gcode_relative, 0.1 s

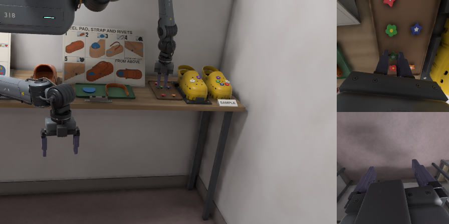R 386 70 -16, 0 0 -100, 0 -100 0, 94. L -84 629 42, 0 0 -100, 37 93 0, 24. Base. Camera 1502 -79 657, -82 40 -40, 38 92 14

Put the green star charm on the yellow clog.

T2 G91 G1 X4.0 Y7.2 Z18.4 A-0.7 B0.6 C-1.5 S23.2
